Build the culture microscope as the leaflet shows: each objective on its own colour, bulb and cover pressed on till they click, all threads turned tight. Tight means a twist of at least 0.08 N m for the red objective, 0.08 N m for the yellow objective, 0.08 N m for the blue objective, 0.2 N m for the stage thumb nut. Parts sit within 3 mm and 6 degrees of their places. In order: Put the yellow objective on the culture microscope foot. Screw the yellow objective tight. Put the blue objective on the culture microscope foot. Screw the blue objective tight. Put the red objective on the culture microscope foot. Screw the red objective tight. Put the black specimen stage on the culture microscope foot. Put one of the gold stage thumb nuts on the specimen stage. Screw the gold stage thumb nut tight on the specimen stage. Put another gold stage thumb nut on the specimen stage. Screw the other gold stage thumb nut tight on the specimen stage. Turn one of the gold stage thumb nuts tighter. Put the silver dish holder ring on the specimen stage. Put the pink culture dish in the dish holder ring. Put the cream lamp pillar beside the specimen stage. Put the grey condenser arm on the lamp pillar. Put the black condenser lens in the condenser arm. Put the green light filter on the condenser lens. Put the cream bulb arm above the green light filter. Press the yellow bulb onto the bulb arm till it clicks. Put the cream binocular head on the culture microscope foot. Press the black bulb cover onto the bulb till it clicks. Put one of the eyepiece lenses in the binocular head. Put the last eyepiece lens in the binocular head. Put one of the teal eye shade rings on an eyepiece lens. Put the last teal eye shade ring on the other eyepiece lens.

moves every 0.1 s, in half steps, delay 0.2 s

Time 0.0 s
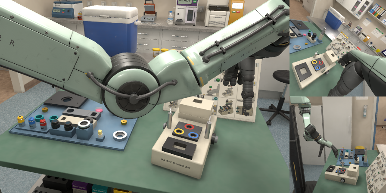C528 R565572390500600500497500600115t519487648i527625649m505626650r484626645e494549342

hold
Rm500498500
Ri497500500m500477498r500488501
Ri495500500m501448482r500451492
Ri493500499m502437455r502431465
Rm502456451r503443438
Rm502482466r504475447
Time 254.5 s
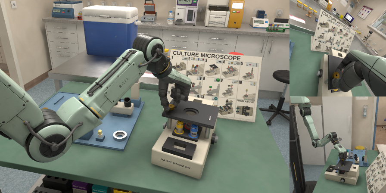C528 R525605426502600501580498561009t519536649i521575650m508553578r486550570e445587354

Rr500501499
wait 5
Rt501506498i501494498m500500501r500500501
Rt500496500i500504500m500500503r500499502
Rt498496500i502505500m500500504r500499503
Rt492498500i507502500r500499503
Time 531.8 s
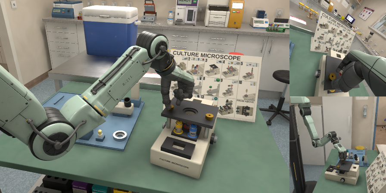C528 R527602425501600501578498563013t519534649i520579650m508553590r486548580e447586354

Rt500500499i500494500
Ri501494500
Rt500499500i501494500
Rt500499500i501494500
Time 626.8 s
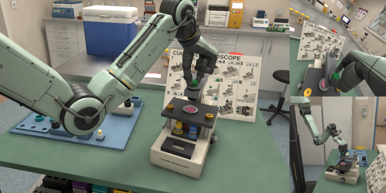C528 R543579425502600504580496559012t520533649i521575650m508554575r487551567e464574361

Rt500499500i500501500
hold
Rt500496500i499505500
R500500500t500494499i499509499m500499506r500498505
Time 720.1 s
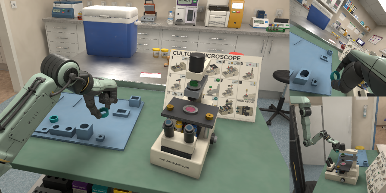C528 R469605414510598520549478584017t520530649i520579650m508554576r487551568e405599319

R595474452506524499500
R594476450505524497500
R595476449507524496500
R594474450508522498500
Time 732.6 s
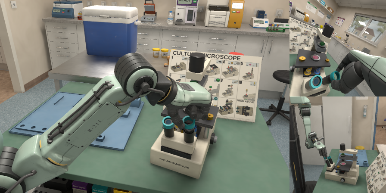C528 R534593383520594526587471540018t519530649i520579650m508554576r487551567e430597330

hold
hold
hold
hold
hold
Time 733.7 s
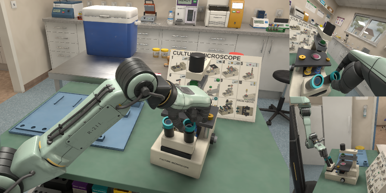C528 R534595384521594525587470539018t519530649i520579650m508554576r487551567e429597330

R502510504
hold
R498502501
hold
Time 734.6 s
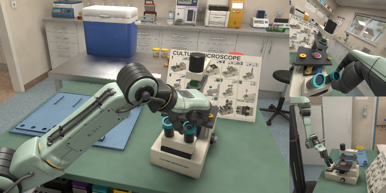C528 R534598384521594525587470539018t519530649i520579650m508554576r487551567e428597330

hold
Rt500499500i500501500
Rt500499500
Rt500495500i499505500m500500501r500500501
Rt500494500i499508500m500499506r500498506
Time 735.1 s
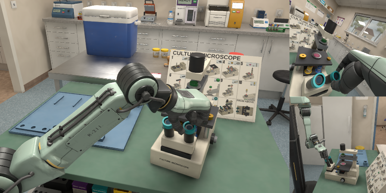C528 R534598384521594525587470539020t519528649i520581651m508554576r487551567e428597330

Rt500496500i499506499m500499507
Rt500499500m500500507r500499506
Rt500501500m500500507r500499507
Rm500499506
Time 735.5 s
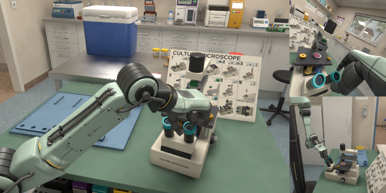C528 R534598384521594525587470539029t519523649i519588650m508553581r487549572e428597330

R498492496
R496478493m499500502r500500502
R494458485t500496500i500503500r500500501
R491440478t500493500i500507500
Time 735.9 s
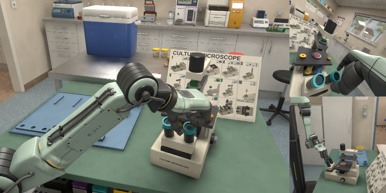C528 R534597384521594525587470539028t519524649i519589650m508552588r487548579e428597330

R489432474t500490500i500509500
R489432474t500491500i500509500
R491444480i500505500
R495466487
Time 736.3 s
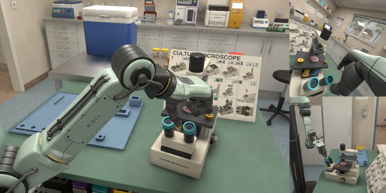C528 R532585380522594526587470539038t519517649i519595650m507553589r487548580e433596330

R497484495
hold
hold
hold
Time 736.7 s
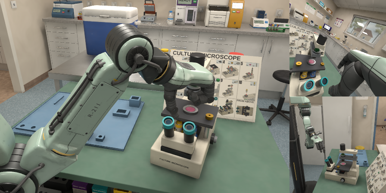C528 R531577377521594525587470539046t519512649i519600650m507553589r487548580e437595331

hold
hold
hold
hold
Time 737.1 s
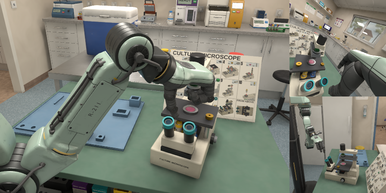C528 R531577377521594525587470539046t519512649i519600650m507553589r487548580e438595331

hold
hold
hold
hold
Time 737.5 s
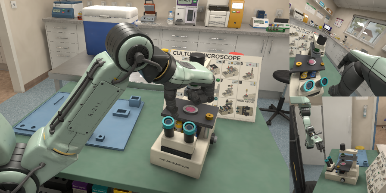C528 R531577377521594525587470539046t519512649i519600650m507553589r487548580e438595331

done
